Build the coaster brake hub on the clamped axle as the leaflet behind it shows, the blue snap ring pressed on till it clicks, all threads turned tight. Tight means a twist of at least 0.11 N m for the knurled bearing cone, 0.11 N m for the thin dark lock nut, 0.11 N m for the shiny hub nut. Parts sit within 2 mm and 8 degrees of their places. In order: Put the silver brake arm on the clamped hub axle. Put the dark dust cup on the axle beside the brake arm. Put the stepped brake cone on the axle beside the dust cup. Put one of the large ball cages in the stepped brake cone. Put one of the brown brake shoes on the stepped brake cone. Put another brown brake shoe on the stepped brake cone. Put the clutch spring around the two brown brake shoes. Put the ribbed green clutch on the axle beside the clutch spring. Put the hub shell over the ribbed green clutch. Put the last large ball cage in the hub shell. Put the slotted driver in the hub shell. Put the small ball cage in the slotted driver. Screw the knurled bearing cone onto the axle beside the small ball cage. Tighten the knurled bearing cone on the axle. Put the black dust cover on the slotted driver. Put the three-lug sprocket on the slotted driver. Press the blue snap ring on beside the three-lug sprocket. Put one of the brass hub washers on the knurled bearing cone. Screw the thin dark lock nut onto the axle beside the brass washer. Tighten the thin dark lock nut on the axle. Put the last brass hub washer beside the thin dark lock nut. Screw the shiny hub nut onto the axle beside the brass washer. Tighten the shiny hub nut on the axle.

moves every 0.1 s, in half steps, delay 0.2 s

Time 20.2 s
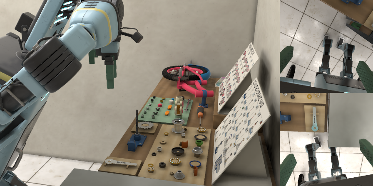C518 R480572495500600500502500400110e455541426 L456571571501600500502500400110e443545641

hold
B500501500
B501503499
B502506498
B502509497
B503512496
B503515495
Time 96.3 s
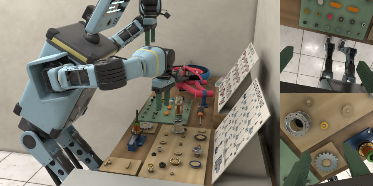C518 R531624575499600500445500417058e481570516 L515571663500600500476500403110e510550732

R556536522
R530542512
R510534503
R503516499
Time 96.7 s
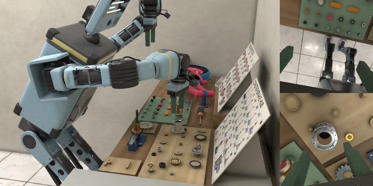C518 R543630580500600500444499417058e488573525 L515571663500600500476500403110e510550732

hold
hold
R500516500500500500497
R500530500502500501495
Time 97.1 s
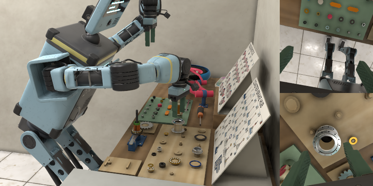C518 R543634580500600500444500417058e489575525 L515571663500600500476500403110e510550732

R498532499
R501526498
R500522500
R500516500
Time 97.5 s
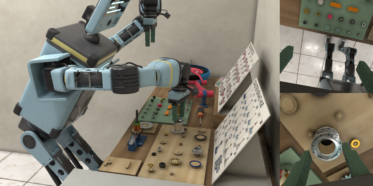C518 R543640580500600501444500417053e489579525 L515571663500600500476500403110e510550732

hold
hold
R500500500500500500460
R500500500500500500460
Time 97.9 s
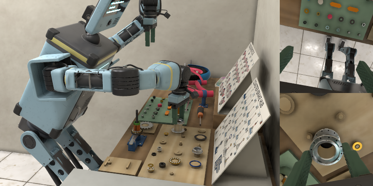C518 R543642580500600501444500417053e489580525 L515571663500600500476500403110e510550732

R500500500500500500460
R500500500500500500490
R500500500500500500490
R500500500500500500490
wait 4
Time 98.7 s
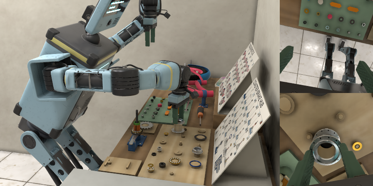C518 R543642580500600501444501417045e489580525 L515571663500600500476500403110e510550732

R500476500
R494452498
R476440490e483462480
R454444481
R435440473
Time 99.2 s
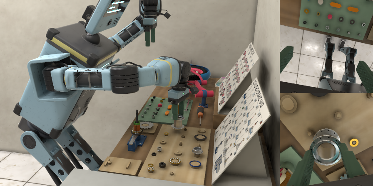C518 R542635580500600501445501417045e489578524 L515571663500600500476500403110e510550732

R424438469
R420436468
R420436468
R420436468
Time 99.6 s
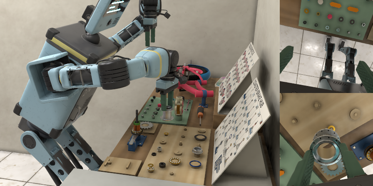C518 R526621573501600500445501417045e477569512 L515571663500600500476500403110e510550732

R418436467e438470457
R420436468e437470461
R424440469e440476466
R436456475e450484473
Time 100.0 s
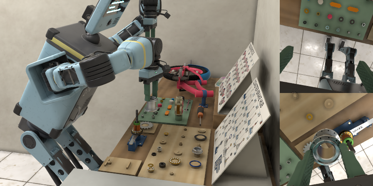C518 R511609567501600500445501417045e468564505 L515571663500600500476500403110e510550732

R454478481
R476512490
R490546497
R498566499
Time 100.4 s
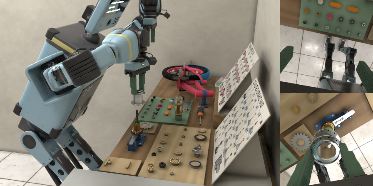C518 R499603562500600500445500417045e456562498 L515571663500600500476500403110e510550732

R500568500
R500560500
R500548500e501518496
R500526500e499506497
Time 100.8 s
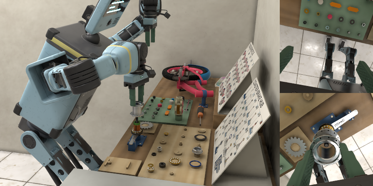C518 R499617562500600500445500417045e457569496 L515571663500600500476500403110e510550732

hold
hold
hold
R500506500
R500512500
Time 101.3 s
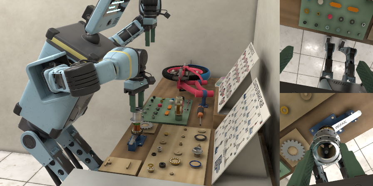C518 R499621562500600500445500417045e457570496 L515571663500600500476500403110e510550732

R500516500
R500518500
R500528500
R500536500
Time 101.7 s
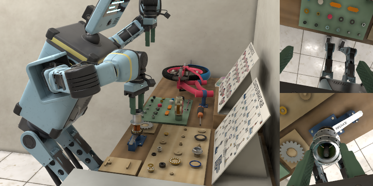C518 R499624562500600500444500417045e457571496 L515571663500600500476500403110e510550732

R500534500
R500526500
R500520500
R500514500
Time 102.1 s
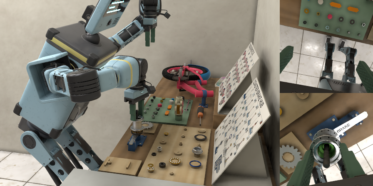C518 R499631562500600500444500417045e458574496 L515571663500600500476500403110e510550732

R498516499
hold
hold
R497508501
